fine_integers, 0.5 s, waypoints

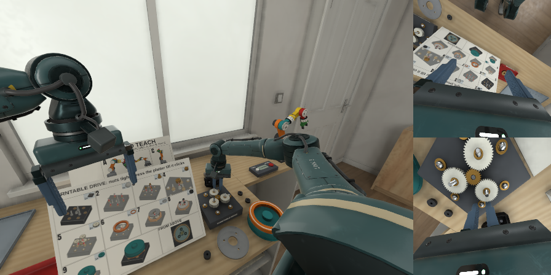R 479 -479 68, 0 0 -100, 71 70 0, 17. L 412 -65 356, 0 0 -100, 0 100 0, 110. Base. Camera 98 -62 574, 68 -62 -40, -67 -74 0
47867,-47948,6800,-12093,-28982,-5,1664,41188,-6471,35585,-25,31411,0,11000,0,0,0

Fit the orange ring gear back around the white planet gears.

45835,-47868,11670,-10859,-29477,-4,3164,41184,-6467,35589,-32,31411,2,11000,25,-5,-4
